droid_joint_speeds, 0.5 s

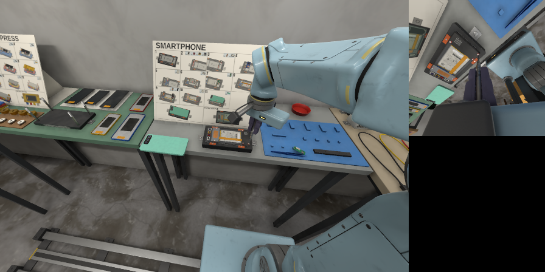R joints -5 -3 11 111 -25 85 26, 385 96 102, 1 -1 -100, -57 -82 0, 7. Torso joints 258. Base. Head 8 46. Camera 20 196 427, 69 10 -72, 14 -99 0

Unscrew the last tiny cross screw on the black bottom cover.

[0.06, 0.02, 0.05, -0.02, -0.02, 0.04, 1.84, 1.00, 0.000, 0.000, 0.000, 0.000, 0.00, 0.00]
